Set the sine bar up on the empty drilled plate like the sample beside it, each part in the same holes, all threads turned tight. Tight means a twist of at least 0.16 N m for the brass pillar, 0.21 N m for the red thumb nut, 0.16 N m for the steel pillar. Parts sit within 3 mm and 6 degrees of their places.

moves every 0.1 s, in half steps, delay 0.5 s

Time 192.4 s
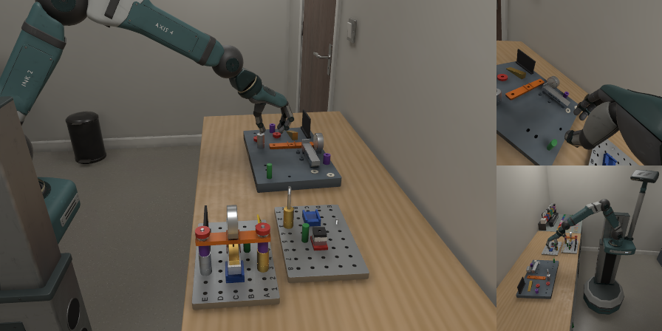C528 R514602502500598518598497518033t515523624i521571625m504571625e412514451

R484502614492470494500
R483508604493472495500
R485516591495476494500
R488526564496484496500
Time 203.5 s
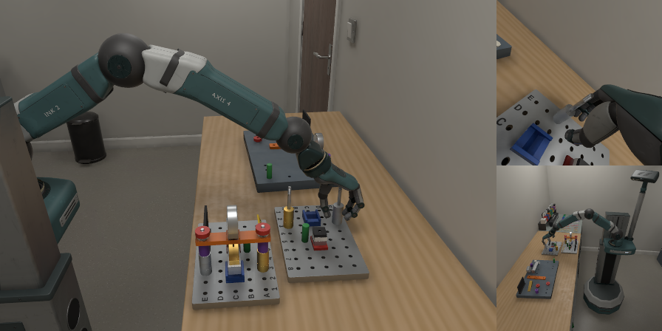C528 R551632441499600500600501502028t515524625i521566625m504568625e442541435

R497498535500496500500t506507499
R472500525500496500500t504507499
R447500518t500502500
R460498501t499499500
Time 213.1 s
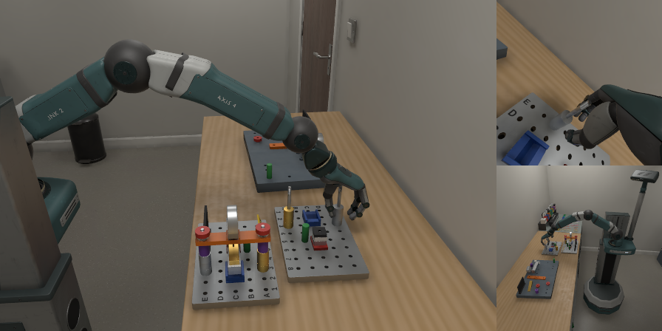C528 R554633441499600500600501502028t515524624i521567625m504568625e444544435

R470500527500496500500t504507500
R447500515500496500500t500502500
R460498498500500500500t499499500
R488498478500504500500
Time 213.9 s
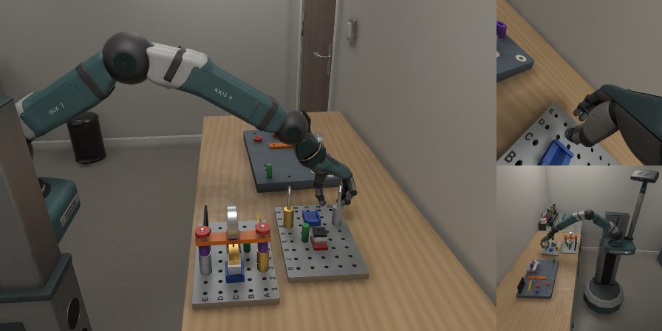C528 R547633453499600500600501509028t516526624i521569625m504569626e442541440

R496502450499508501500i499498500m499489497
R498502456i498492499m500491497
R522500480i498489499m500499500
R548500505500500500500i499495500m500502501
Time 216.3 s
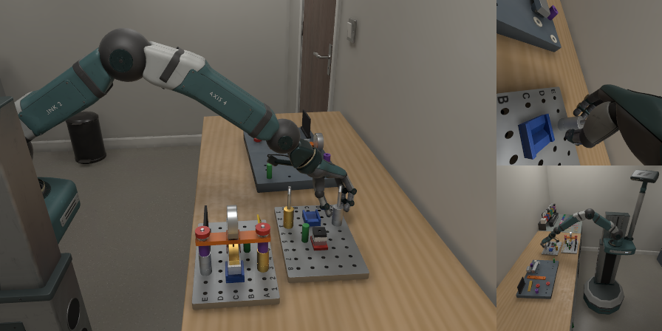C528 R550634447521593470587496549029t515525624i521569625m504568625e441539439

hold
Rt500505500i500495500m500495500
R499500499501502501500t500505500i500495500m500500499
R500498497508510503500t500500499i500499500m500498499
R501498499515520508500t501508497i499494498m500495498
R503498497519524510500t502516495i499489496m500491498
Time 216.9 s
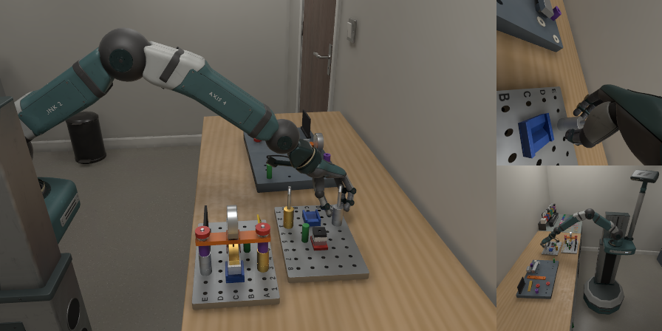C528 R550634447521593469586497550027t515526625i521568625m504567625e441539439

R502498496522526510500t502519494i499487495m500491497
R502498496522528507500t501514496i499491497m501493498
R503498495522530507500t502515495i499490497m501492497
R502498493522530504500t503518494i499489496m501491496
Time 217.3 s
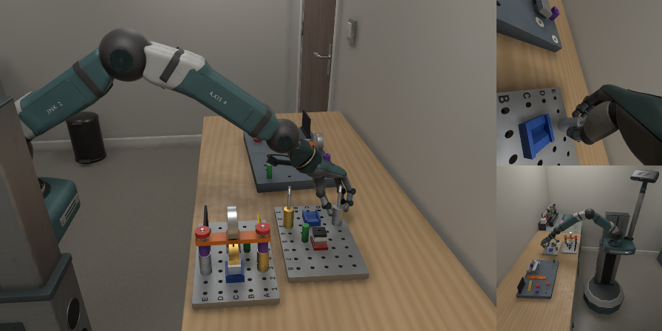C528 R550634447520594471588496548020t515530625i522564626m504566626e441539439

R500498492522530504500t504520493i499488496m500490496
R500498492524530503500
R500498492523532501500
R499498490524532500500
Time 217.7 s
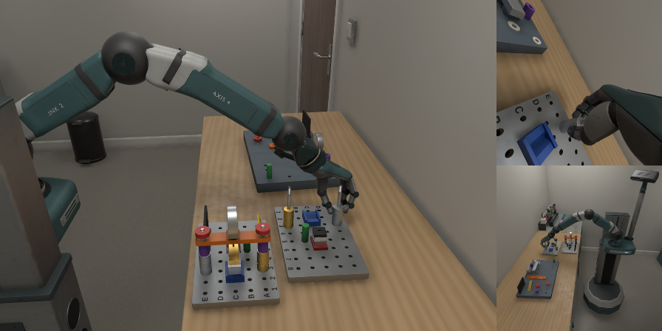C528 R551634448509598483595497530016t514532624i521562625m504565626e442541439

R498498489524532500500
R498498489523530498500
R498498489523530496500
R495500488524530494500t508520493i499490496m500488496
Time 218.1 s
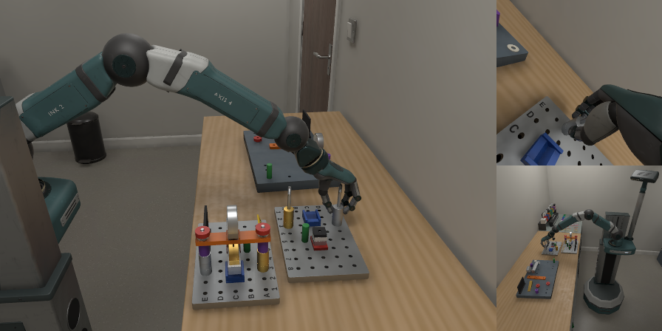C528 R551634448504600498600497509015t513533624i521560625m504565625e442541438

R495500488523528493500
R494500487522526494500t505519493i499489496m501486496
R494498487522524494500t502517494
R495498488514516495500
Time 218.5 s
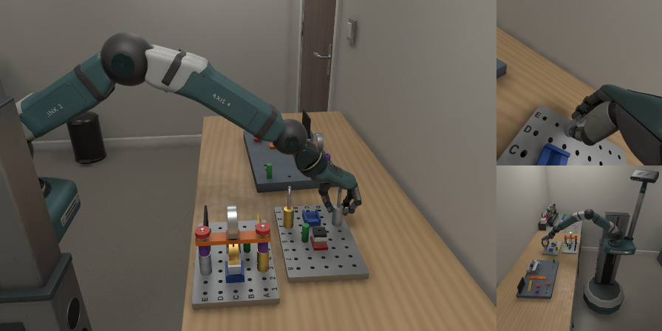C528 R551634448505599514599497486015t512533623i521560625m504566625e442541437

R495498488506508497500t501517494m501484495
hold
hold
R496498490493492504500t500510497i499495498m500492497
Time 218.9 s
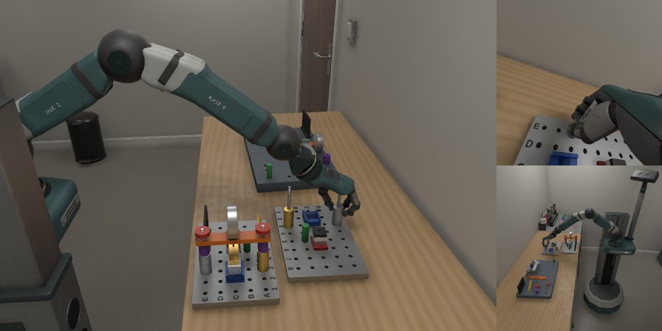C528 R551634448514595528594496467012t517536623i522559624m503567626e441539436

R498498491483482508500t501500500i499500500m499500500
R499498493478478509500t500498500i500502500m500502500
R500498494480476507500t500496500i500504500m500504500
R500498497478474506500t498492500i500507500m501507500
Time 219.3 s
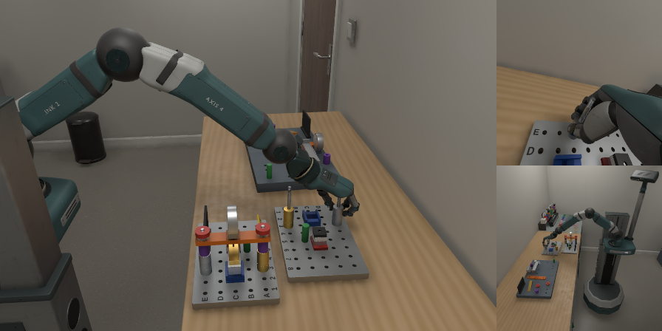C528 R551634448518593533592496461012t517535623i522558624m504566626e440538436

R500498500477472504500t497492500i499508500m500503500
R500500506476470503500t497492500i499508500m500500499
R498500507477470502500t498497500i499503500
R500500506477470502500
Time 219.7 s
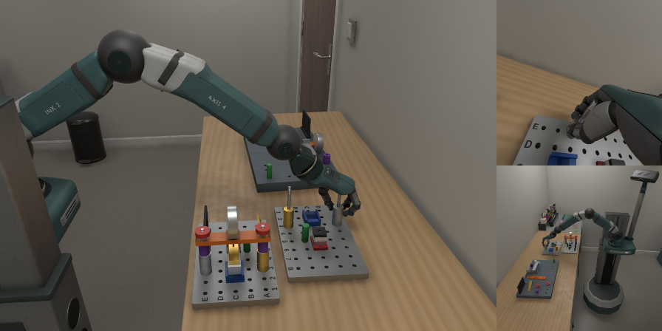C528 R551634447511596525596496471016t518533624i522561625m504567626e441540436

R500500506477470499500t500501500m500499500
R500500506477470499500
R498500504479472497500
R499500501487482498500
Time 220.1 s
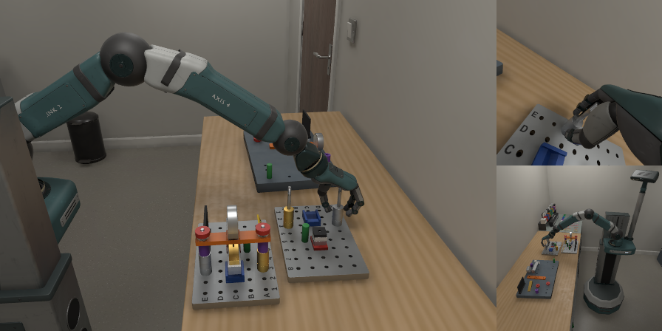C528 R551634447504599510600496491032t516524624i522570625m504572626e442541437

R500500497496494498500
hold
hold
Rt500504500i500496500m500495500
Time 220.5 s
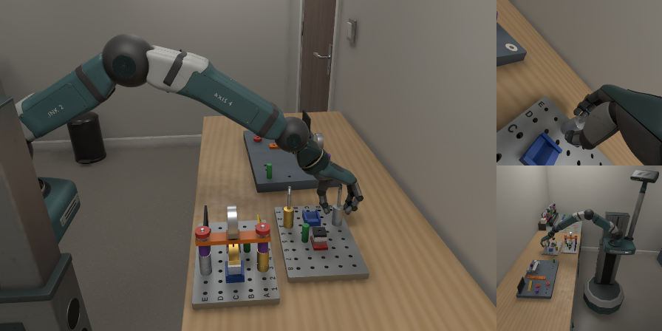C528 R551634447504600494599497514032t515523624i521571625m504570625e442542438

hold
Rt500504500i500495500m500495500
R500498500501502501500t500503500i500495500m500495500
R500498500510512502500t500503500i500495500m500495500
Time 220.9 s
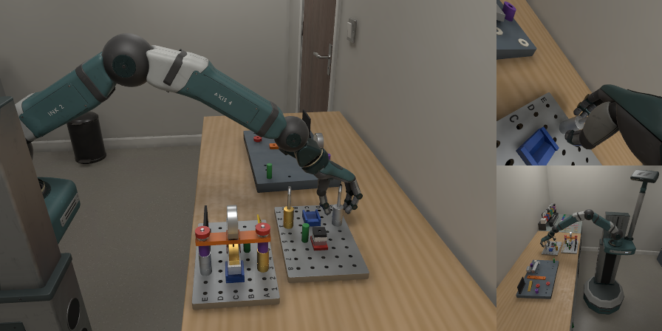C528 R551634447506599489598497521032t515524624i521571625m504570625e442542438

R500500497517522501500t500503500i500499500m500500499
R499500496521528503500t500501500i500501500m500501499
R499500496523530501500t501507498i500494498m500495498
R500500494524530500500t501515495i499488496m500491497
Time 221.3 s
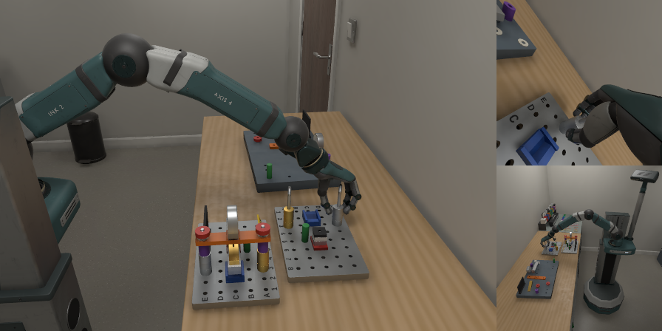C528 R551634447506599489598497521024t515527624i521567625m504566625e442542438

R499498496523530498500t502521493i499484495m500489497
R499498496523530498500
R497498494521528497500
R497500494522528494500
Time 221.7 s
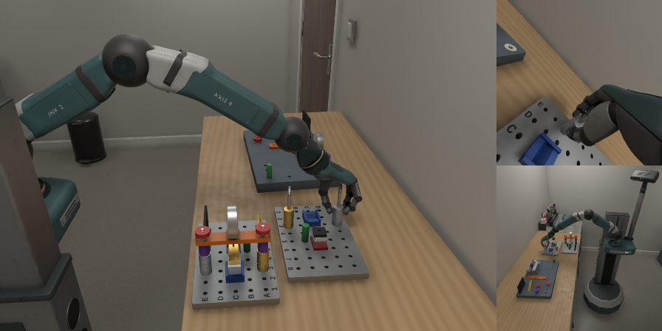C528 R551634447504600499600497508021t515529624i521565626m504566625e442542438

R496500493522526494500t506520493
R496500493523526493500
R496500493520524493500
R496500496512514495500
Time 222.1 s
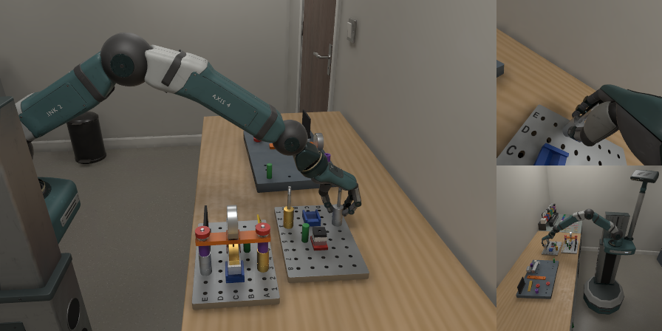C528 R551634447505599515599497485016t513532624i522562625m503563625e442541437

R499500496506506497500t510520493m501489496
hold
hold
Rt508515496i498490497m501491497
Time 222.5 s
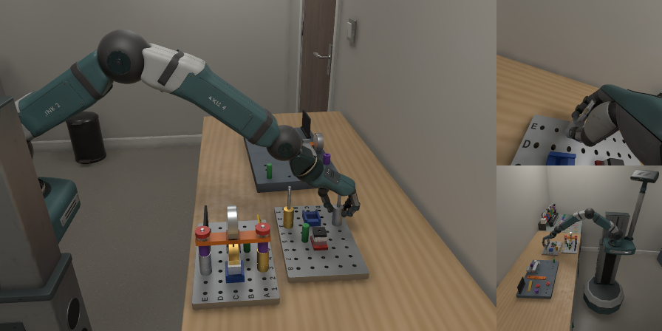C528 R551634447514595528594496466016t511532623i522561625m503564626e441539436

Rt503505499i499497499m500497499
Rt500499500i500501500m500501500
R497500497t500497500i500503500m500503500
Rt500496500i500505500m500505500
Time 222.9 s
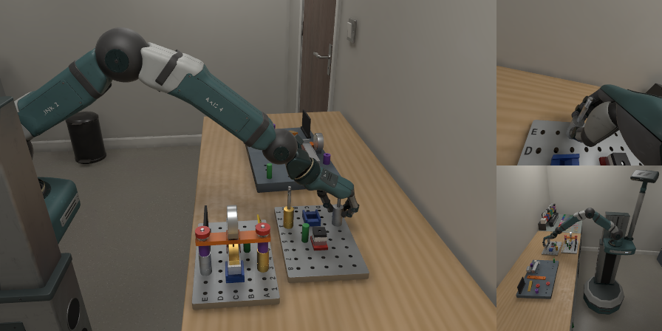C528 R551634447518593533592496460016t511532623i522562626m504565626e440539436

Rt502493500i500507499m500506499
Rt503495500i499506499m500503499
Rt504497501i499503500
R500498500
R500488500i500499500m500499500
R500478500i500499500
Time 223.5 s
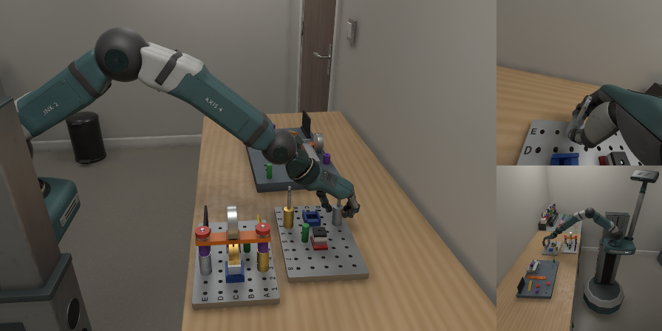C528 R551634447518593533591496460025t510528623i522567626m504569626e440538436

R500462500
R500450500
R500436500
R501428501499498501500
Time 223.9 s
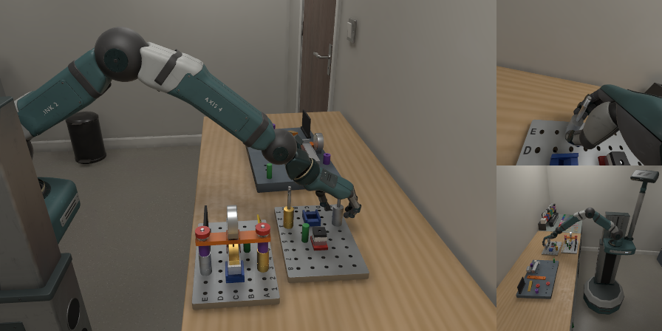C528 R551633447518593533591496460032t514524624i521571625m504571625e440538436

R504432510496494504500
R505444520493488504500
R508466530488484505500
R511486536487480506500
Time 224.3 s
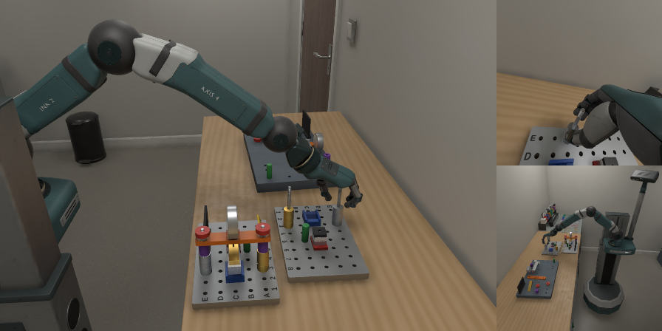C528 R551625447518593533591496460032t515524624i521570625m504570625e438535436

R511500539485476508500
R511504539484476506500
R511504539483474505500
R509504540484474503500
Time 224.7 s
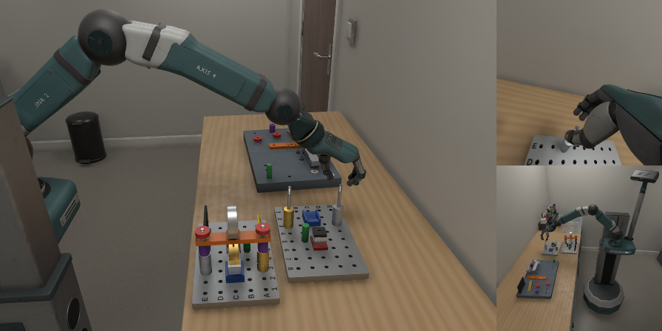C528 R552612449515594530594497465032t515524624i521570625m504570625e434531436

R509504537484474503500
R509504537484474503500
R507504534486476502500
R504504529490480501500
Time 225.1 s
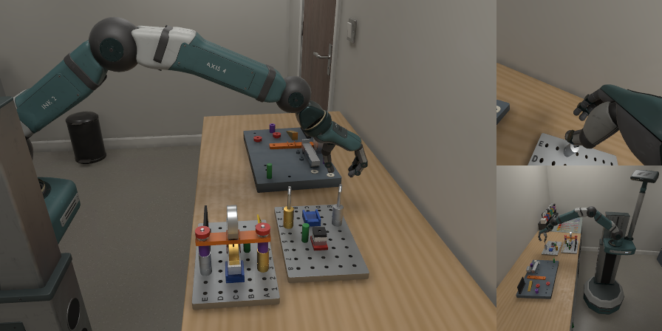C528 R554611456505598521598498482032t515524624i521570625m504570625e437534439

R503502521492486500500
R505500514494490500500
hold
hold
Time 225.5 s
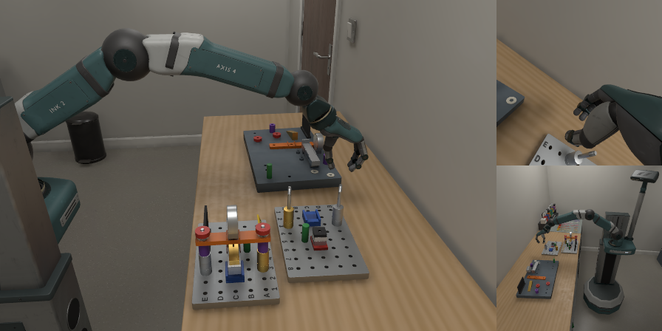C528 R555612464500600509600500501032t515524624i521570625m504570625e441540443

R499500501
hold
hold
hold
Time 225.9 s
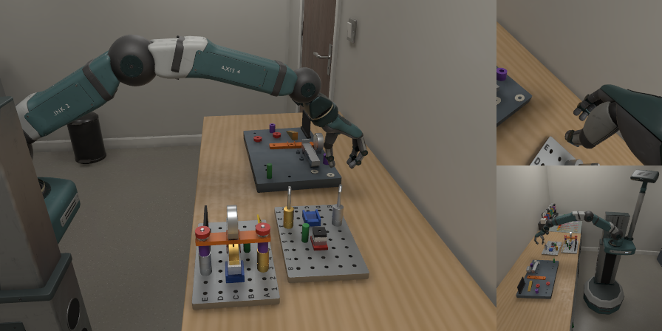C528 R556613467499600503599501511032t515524624i521570625m504570625e443543445

B502500500
B508500500
B517500500
B527500500
B536500501
